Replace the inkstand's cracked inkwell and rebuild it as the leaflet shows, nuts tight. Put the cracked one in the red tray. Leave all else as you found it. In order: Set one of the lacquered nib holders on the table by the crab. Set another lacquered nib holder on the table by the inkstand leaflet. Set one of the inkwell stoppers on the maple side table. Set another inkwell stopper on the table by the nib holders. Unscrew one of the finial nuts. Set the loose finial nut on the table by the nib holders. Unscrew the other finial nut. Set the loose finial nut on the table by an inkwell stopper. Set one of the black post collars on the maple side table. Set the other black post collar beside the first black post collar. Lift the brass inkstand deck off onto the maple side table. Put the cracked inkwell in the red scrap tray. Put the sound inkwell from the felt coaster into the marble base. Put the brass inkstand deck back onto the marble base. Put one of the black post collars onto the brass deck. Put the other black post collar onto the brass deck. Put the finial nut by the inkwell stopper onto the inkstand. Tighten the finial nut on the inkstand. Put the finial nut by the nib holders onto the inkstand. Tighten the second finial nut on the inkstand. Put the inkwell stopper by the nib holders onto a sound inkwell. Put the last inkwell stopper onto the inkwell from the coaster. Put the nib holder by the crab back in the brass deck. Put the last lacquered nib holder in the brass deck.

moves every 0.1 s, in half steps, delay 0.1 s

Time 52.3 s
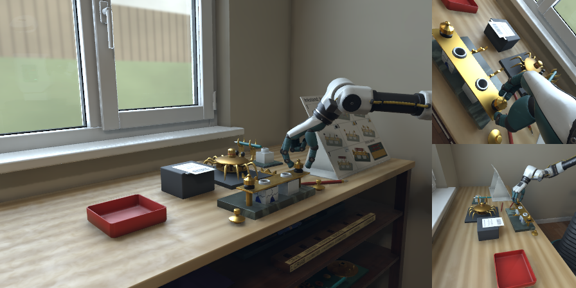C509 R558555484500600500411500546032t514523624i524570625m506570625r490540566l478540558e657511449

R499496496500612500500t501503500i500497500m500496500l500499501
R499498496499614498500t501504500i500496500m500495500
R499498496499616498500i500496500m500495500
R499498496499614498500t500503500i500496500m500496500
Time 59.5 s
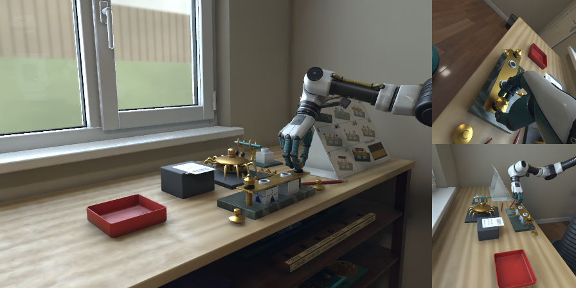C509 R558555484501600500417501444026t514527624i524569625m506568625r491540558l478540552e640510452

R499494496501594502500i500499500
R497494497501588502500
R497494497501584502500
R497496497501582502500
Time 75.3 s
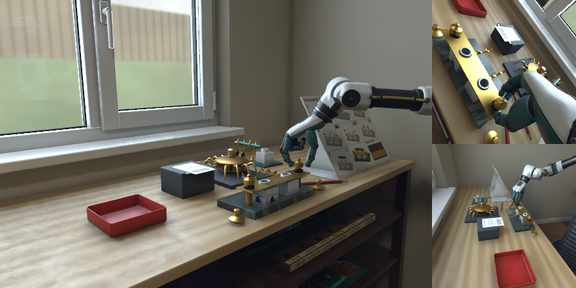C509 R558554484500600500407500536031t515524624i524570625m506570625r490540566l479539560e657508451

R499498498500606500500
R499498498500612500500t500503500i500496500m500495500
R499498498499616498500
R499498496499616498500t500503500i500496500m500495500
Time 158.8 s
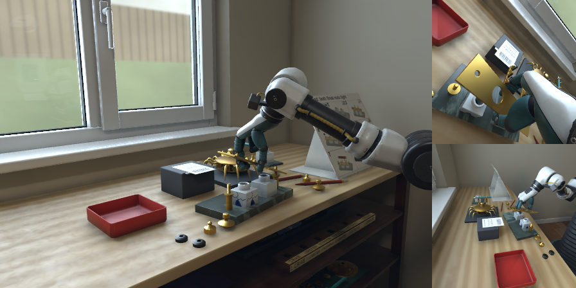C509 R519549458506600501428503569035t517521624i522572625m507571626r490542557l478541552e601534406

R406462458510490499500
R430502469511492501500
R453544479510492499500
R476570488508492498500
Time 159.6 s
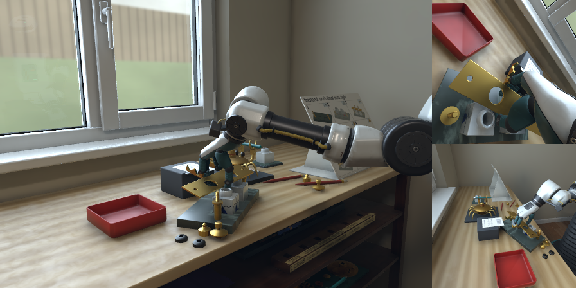C509 R501560451510599509422502563030t513523623i523570625m506565623r490543556l478542551e586526397

hold
R503514495
R503508495
R501496496
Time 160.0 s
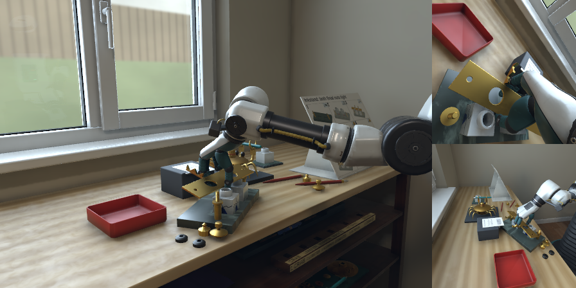C509 R501560451510599509422502563029t513522624i523569625m506563623r490543556l478542551e585525397

R501488498498500499500
R501482498493500498500
R501478498490500494500
R501480496488500493500t502517496m499500500
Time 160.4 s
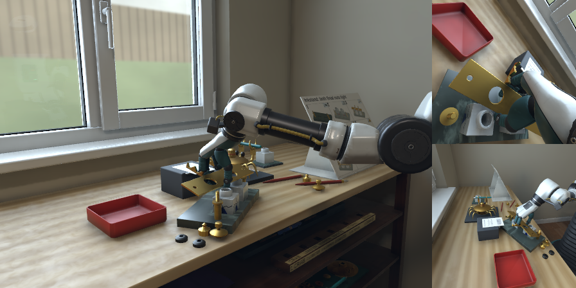C509 R501559451512599505423506563027t515523624i523569625m506562623r490543556l478542551e585525398

R499486498487498491500t501516496i500492498
R499488498487498491500t501514497i500493499m500501501
R499488498487498491500i500494499
R499488498487498491500
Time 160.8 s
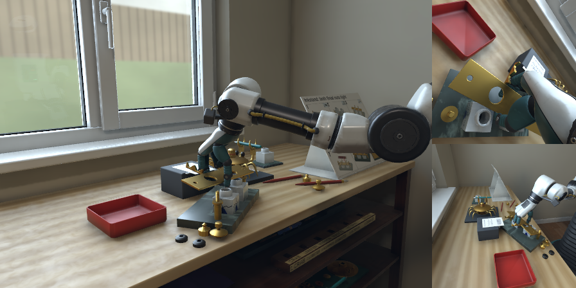C509 R501557451518598496423516562028t514523624i523569625m506563624r490543556l478542551e581520401

R499490498490498494500t500513497m500499499
Ri500494499
Rt500512498m500500499
R501492496500500500500t500513497
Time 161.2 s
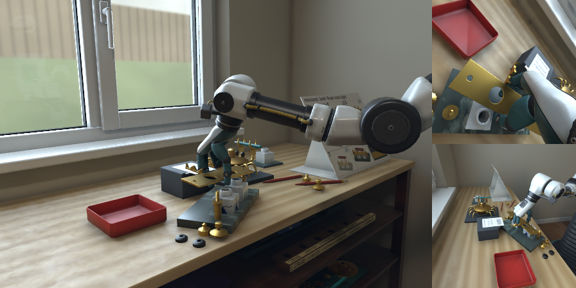C509 R501557451521597490424523560028t514523624i523569625m506563623r490543556l478542551e579517403

Rt500514497
Rt500515496m500499500
Rt501516496i499493498
R505492495502492499500
R510492491499488498500t501516496i500492499m500498500
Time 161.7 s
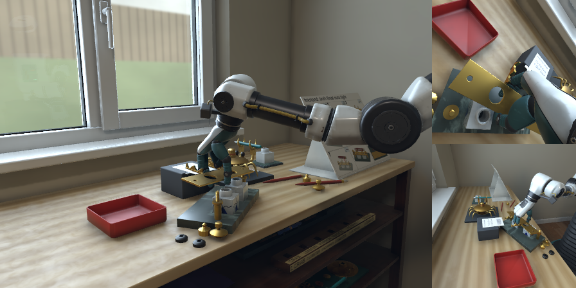C509 R501556450521597490424523561027t514523624i523569624m506563623r490543556l478542551e579517403

R514492490499484498500t501518496i500492499
R516492490499484498500t501518495
R516494490501482498500t501517496
R516494490501482496500t500515497i499493499m500499500
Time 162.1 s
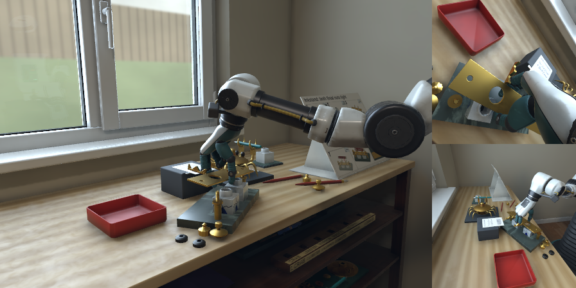C509 R504556449524597492419524553027t514524624i523569625m506563623r490543556l478542551e581519404

R516494490501482496500t500513497
R514494492501484498500t500512497i500494499m500501500
R516494492499484498500t500510498i500495499
R518506491499484498500t499509498m500501500
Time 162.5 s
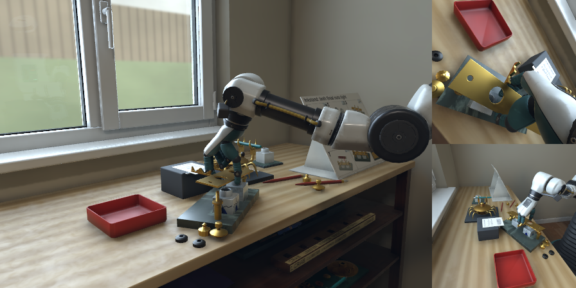C509 R507556448527596495414526544028t514523624i523569625m506564624r490543556l478542551e583521403

Rt499511497
Rt500513497i500494499m500498500
R499492498500498500500t501515496i500493499m500497499
Rt501518496i499492499m500496499
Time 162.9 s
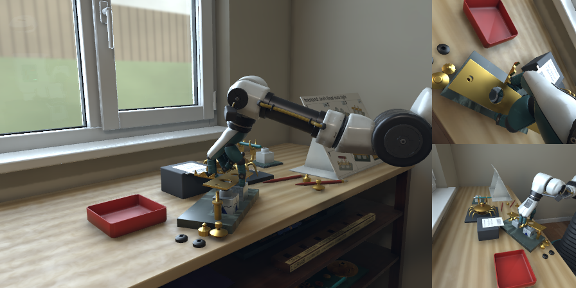C509 R509558447528596496412527539028t513523624i524569625m506564624r490543556l478542551e585523403

Rt501517496
R501494498504500499500t500516496m500498499
R501496498506500500500t500515497i500493499m500499500
R501496498508500500500t500513497
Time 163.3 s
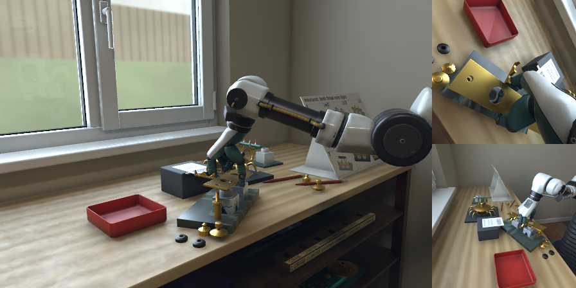C509 R509558447529596497412528539027t513523624i523569625m506563623r490543556l478542551e584523403

R501498498508498500500i500494499m499500500
R501500496508498498500t500511498i499496499
R501500496508498498500t500510498m500501500
R501500498508500498500i500497500
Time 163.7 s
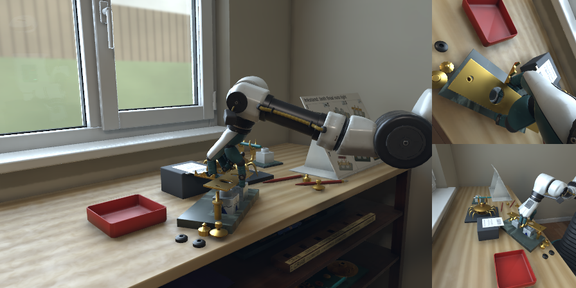C509 R509558447529596501412526540028t513523624i523568624m506564624r490543556l478542551e585523402

R501502498508500498500t500514497i500497500m500498499
R501502498507498496500t500517496i500496500m500496499
R501504498507498496500
R501504498507498496500
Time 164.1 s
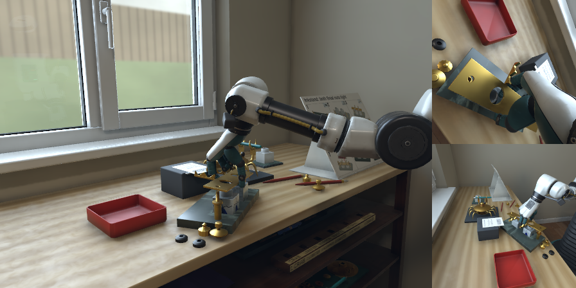C509 R509558447530595505413525542028t513522624i523567624m506564624r490543556l478542551e584523400

Rt500516496m500498499
Rt499515496i500499500
Rt499514497i500499501
hold
Rt500517496i500498501
R504502499507500502500t499516496i500499500
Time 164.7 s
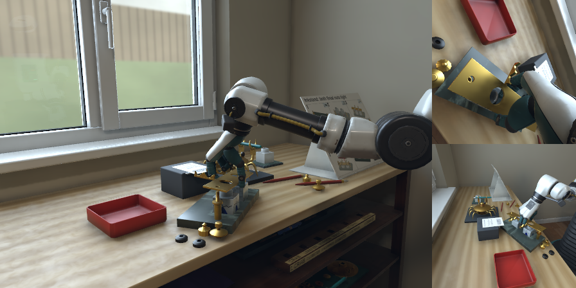C509 R509558448530595507413524543028t513522624i523566624m506563623r490543556l478542551e584523399

R503500503514502507500t499515497i500499501m500499500
R504500507517502510500t499514497i500500501
R504500509515502511500i500501501
R507500511514500505500t499514497
